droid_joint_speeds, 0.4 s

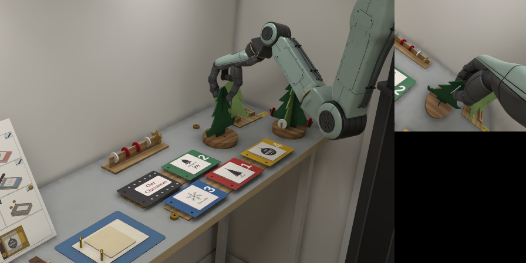R joints 85 3 115 19 -80 -24, 211 -489 166, 7 -7 -100, 54 -84 10, 24, tips 19 34 148, 30 77 150, 8 78 150, -13 48 76. Torso joints 765. Camera 979 1017 862, -37 -82 -44, -92 39 5

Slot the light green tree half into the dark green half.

[0.00, 0.04, 0.08, -0.01, -0.11, 0.04, 0.79, 0.000, 0.000, 0.000, 0.000, 0.000, 0.000, 0.000, 0.000, 0.000, 0.000, -0.001, 0.005, 0.000]
